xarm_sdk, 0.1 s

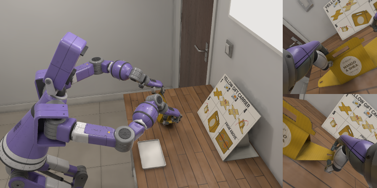R 687 -86 54, 3 1 -100, 100 0 3, 23, tips 16 20 107, 17 72 108, 6 45 63, -10 43 57. L 683 133 104, 17 0 -99, -99 1 -17, 0, tips 16 -44 121, 21 -58 124, 4 -59 124, -12 -61 121. Base. Camera 222 -1256 1065, 20 82 -54, 96 -27 -4
right.set_servo_cartesian([687.2, -86.1, 53.7, 178.5, -0.6, 89.9])
right.set_gripper_position(208)
right.move_thumb(15.7, 20.2, 106.9)
right.move_index(16.6, 72.3, 107.8)
right.move_middle(6.4, 45.1, 63.2)
right.move_ring(-10.4, 42.7, 56.6)
left.set_servo_cartesian([682.9, 133.1, 103.8, -170.1, 0.0, -90.3])
left.set_gripper_position(0)
left.move_thumb(15.9, -43.5, 121.3)
left.move_index(20.9, -58.1, 124.1)
left.move_middle(4.4, -59.0, 123.8)
left.move_ring(-11.8, -61.5, 120.6)
base.move(0.0, 0.0, 0.0)

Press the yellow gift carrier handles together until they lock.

right.set_servo_cartesian([687.2, -61.1, 80.4, 178.7, -3.8, 89.9])
right.set_gripper_position(71)
right.move_thumb(17.1, 29.8, 103.6)
right.move_index(18.5, 61.6, 104.0)
right.move_middle(6.3, 45.1, 63.1)
right.move_ring(-10.4, 42.7, 57.0)
left.set_servo_cartesian([682.7, 132.8, 101.7, -170.3, 0.0, -90.3])
left.move_thumb(17.5, -49.6, 119.0)
left.move_index(19.9, -51.1, 122.1)
left.move_middle(4.4, -56.5, 123.0)
left.move_ring(-11.8, -61.3, 120.5)
